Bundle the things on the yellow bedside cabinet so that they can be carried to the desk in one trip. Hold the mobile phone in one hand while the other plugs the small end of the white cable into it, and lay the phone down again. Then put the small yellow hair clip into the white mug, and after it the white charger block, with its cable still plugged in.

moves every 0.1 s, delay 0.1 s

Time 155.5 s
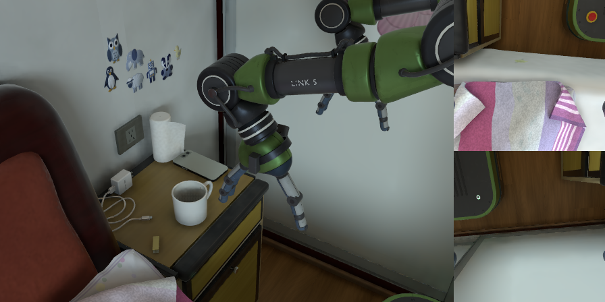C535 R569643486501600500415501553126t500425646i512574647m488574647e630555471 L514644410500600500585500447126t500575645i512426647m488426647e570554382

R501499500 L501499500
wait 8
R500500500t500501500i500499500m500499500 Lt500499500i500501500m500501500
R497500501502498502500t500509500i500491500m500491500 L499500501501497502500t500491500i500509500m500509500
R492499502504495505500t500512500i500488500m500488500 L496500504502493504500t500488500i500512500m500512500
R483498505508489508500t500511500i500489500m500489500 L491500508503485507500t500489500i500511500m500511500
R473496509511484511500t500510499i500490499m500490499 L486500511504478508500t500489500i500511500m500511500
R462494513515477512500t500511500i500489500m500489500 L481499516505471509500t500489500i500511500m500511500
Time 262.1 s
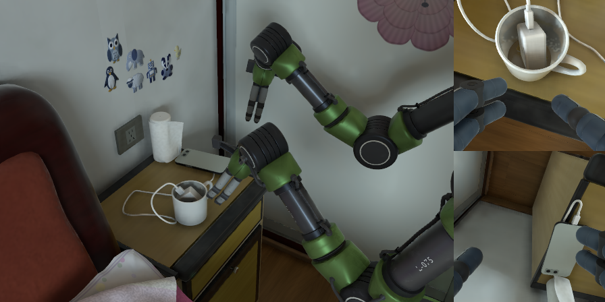C535 R517667536483598507483504401082t500450645i512549646m488549647e588664489 L495681467451585518533500594039t500528645i512472646m488472647e566685394

hold
hold
hold
hold
L500494497
L500488493
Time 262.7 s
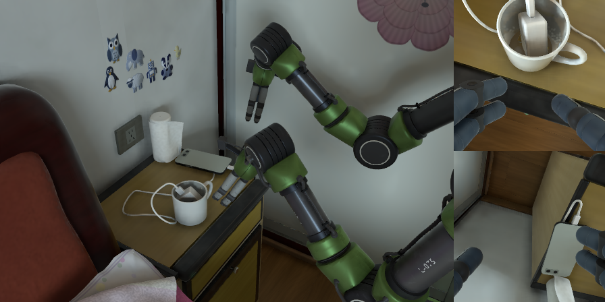C535 R517667536483598507483504401082t500450645i512549646m488549647e588664489 L497681466451586517533500594039t500528645i512472646m488472647e568686393

L499478486
L499470481
L499465478
L499465477
L499470481
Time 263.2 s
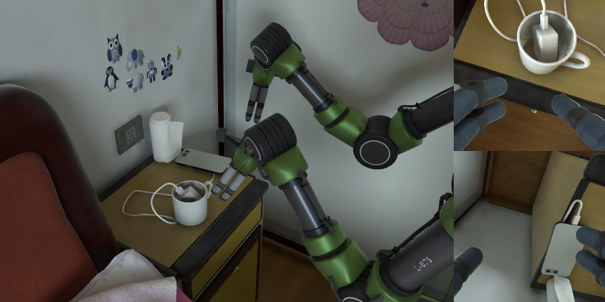C535 R517667536483598507483504401082t500450645i512549646m488549647e588664489 L496671459451586517533500594039t500528645i512472646m488472647e565684394

L499478486
L500487492
hold
hold
hold
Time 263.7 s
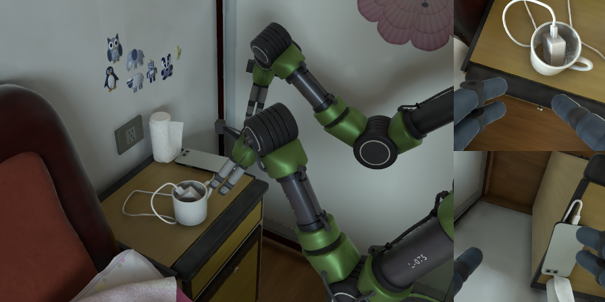C535 R517667536483598507483504401082t500450645i512549646m488549647e588664489 L496664455451586517533500594039t500528645i512472646m488472647e560683395

hold
hold
hold
hold
hold
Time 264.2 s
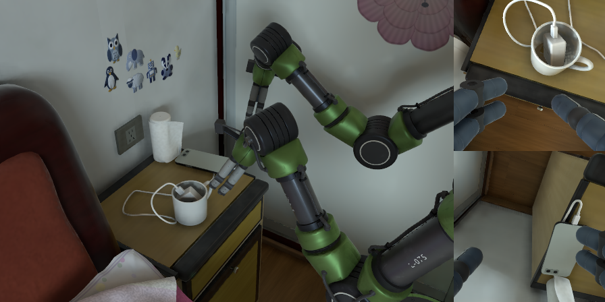C535 R517667536483598507483504401082t500450645i512549646m488549647e588664489 L496664455451586517533500594039t500528645i512472646m488472647e560683395

hold
hold
hold
hold
hold
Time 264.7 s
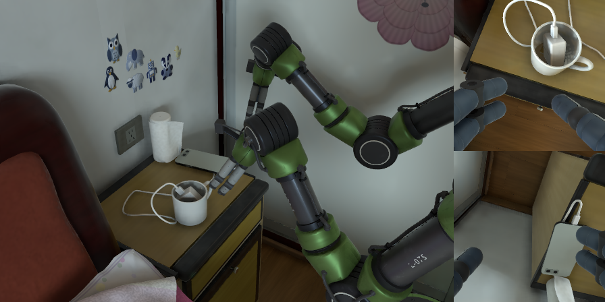C535 R517667536483598507483504401082t500450645i512549646m488549647e588664489 L496664455451586517533500594039t500528645i512472646m488472647e560683395

done
